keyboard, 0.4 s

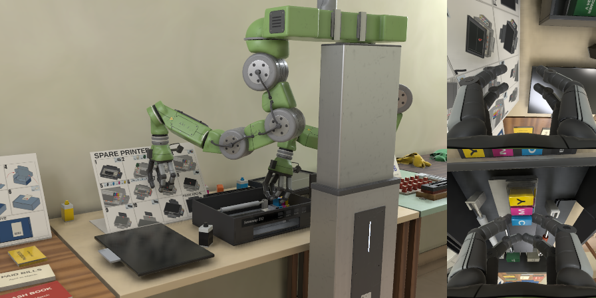R 185 477 1700, -24 96 -16, 55 1 -83, 27, tips 18 -20 147, 18 22 147, -18 8 142, -18 -6 142. L -218 418 1644, 0 100 0, 56 0 -83, 48, tips 18 32 146, 18 -32 146, -18 -32 146, -18 31 147. Base. Camera 567, 0 17 99, 100 0 0

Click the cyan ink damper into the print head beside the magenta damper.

R> f5 x15
